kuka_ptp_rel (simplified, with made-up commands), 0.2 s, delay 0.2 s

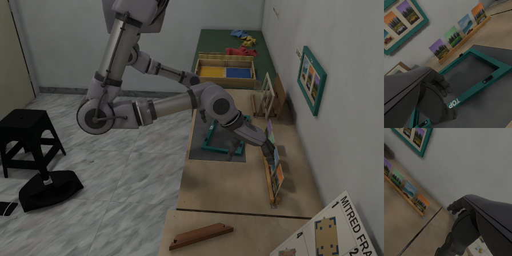R joints -32 14 132 6 -63 11, 311 -309 272, 0 0 -100, 100 0 0, 96, tips 15 -12 123, 26 105 124, 5 106 125, -16 106 122, -40 102 103. L joints -25 6 93 28 -35 -34, 283 270 57, 0 0 -100, -94 35 0, 32, tips 15 -23 124, 23 -70 125, 5 -70 125, -13 -71 122, -33 -71 109. Torso joints 718. Base. Camera 71 -1060 849, 8 85 -53, 100 -9 0

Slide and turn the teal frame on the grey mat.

R: PTP_REL {A1 0.05, A2 0.02, A3 -0.01, A4 0.01, A5 -0.02, A6 0.01}
L: PTP_REL {A1 1.39, A2 -0.07, A3 -3.40, A4 1.75, A5 1.69, A6 -2.15}
L: GRIP(22.5)
L: SET_thumb({thumb_x 0.0, thumb_y -4.0, thumb_z 0.0})
L: SET_index({index_x 0.0, index_y 4.9, index_z -0.2})
L: SET_middle({middle_x 0.0, middle_y 3.0, middle_z 0.0})
L: SET_ring({ring_x 0.0, ring_y 3.0, ring_z 0.0})
L: SET_little({little_x 1.0, little_y 3.0, little_z 0.0})
